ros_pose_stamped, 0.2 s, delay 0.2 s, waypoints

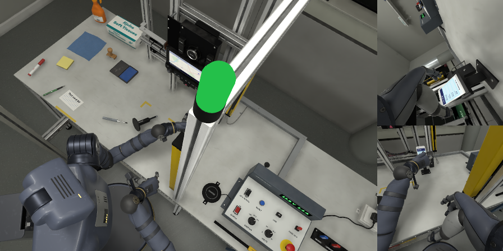R 281 138 152, -20 53 -82, 98 16 -14, 59, tips 15 -4 125, 15 97 126, 6 44 74, -10 40 66, -22 39 60. L 567 416 139, 68 72 -14, -74 67 -8, 86, tips 15 4 124, 24 -97 126, 6 -97 125, -10 -40 66, -22 -39 60. Camera 345 -106 1317, 14 38 -92, 99 -15 8
right_pose: {position: {x: 0.2810, y: 0.1375, z: 0.1516}, orientation: {x: -0.634, y: -0.714, z: -0.138, w: 0.263}}
right_gripper: {position: 0.0587}
right_thumb: {thumb_x: 0.0151, thumb_y: -0.0036, thumb_z: 0.1247}
right_index: {index_x: 0.0152, index_y: 0.0967, index_z: 0.1259}
right_middle: {middle_x: 0.0063, middle_y: 0.0435, middle_z: 0.0745}
right_ring: {ring_x: -0.0098, ring_y: 0.0400, ring_z: 0.0660}
right_little: {little_x: -0.0216, little_y: 0.0393, little_z: 0.0599}
left_pose: {position: {x: 0.5672, y: 0.4156, z: 0.1394}, orientation: {x: -0.327, y: 0.680, z: 0.238, w: 0.612}}
left_gripper: {position: 0.0855}
left_thumb: {thumb_x: 0.0153, thumb_y: 0.0039, thumb_z: 0.1239}
left_index: {index_x: 0.0238, index_y: -0.0967, index_z: 0.1258}
left_middle: {middle_x: 0.0065, middle_y: -0.0966, middle_z: 0.1250}
left_ring: {ring_x: -0.0097, ring_y: -0.0400, ring_z: 0.0657}
left_little: {little_x: -0.0215, little_y: -0.0388, little_z: 0.0598}

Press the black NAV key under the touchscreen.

right_pose: {position: {x: 0.2810, y: 0.1380, z: 0.1516}, orientation: {x: -0.634, y: -0.714, z: -0.138, w: 0.263}}
right_gripper: {position: 0.0585}
right_thumb: {thumb_x: 0.0152, thumb_y: -0.0032, thumb_z: 0.1247}
right_index: {index_x: 0.0147, index_y: 0.0971, index_z: 0.1253}
right_middle: {middle_x: 0.0063, middle_y: 0.0435, middle_z: 0.0746}
right_ring: {ring_x: -0.0099, ring_y: 0.0399, ring_z: 0.0657}
right_little: {little_x: -0.0207, little_y: 0.0387, little_z: 0.0600}
left_pose: {position: {x: 0.5451, y: 0.4070, z: 0.1503}, orientation: {x: -0.312, y: 0.687, z: 0.225, w: 0.617}}
left_gripper: {position: 0.0856}
left_thumb: {thumb_x: 0.0154, thumb_y: 0.0038, thumb_z: 0.1239}
left_index: {index_x: 0.0238, index_y: -0.0969, index_z: 0.1257}
left_middle: {middle_x: 0.0065, middle_y: -0.0967, middle_z: 0.1251}
left_ring: {ring_x: -0.0098, ring_y: -0.0401, ring_z: 0.0654}
left_little: {little_x: -0.0213, little_y: -0.0388, little_z: 0.0599}
